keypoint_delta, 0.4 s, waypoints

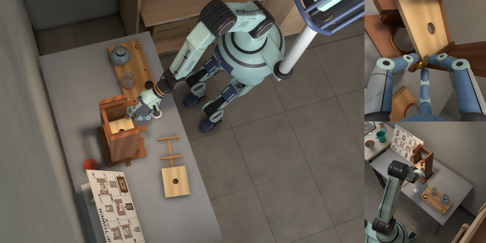R 38 1764 622, -64 64 -43, -75 -39 54, 26, tips 0 -23 147, 15 8 145, -20 11 146. Base. Camera 1945, 13 94 32, 99 -14 0

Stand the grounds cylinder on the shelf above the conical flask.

R517483512508506495489496509t500494500i510506502m494504500 B500500500
